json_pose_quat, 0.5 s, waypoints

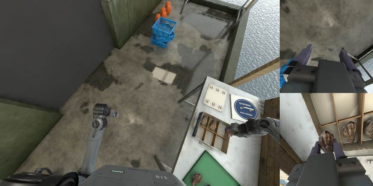R 274 -687 99, -9 -17 -98, 49 85 -20, 44. L 304 246 109, 0 0 -100, 0 -100 0, 94. Base. Camera 216 5 870, 37 4 -93, 10 -100 0
{"right": {"position": [0.274, -0.687, 0.099], "rotation": [0.022, -0.260, -0.961, 0.097], "gripper": 0.044}, "left": {"position": [0.304, 0.246, 0.109], "rotation": [0.000, -1.000, 0.000, 0.000], "gripper": 0.094}, "base": [0.000, 0.000, 0.000]}

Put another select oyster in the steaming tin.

{"right": {"position": [0.284, -0.687, 0.080], "rotation": [0.023, -0.211, -0.972, 0.103], "gripper": 0.034}}
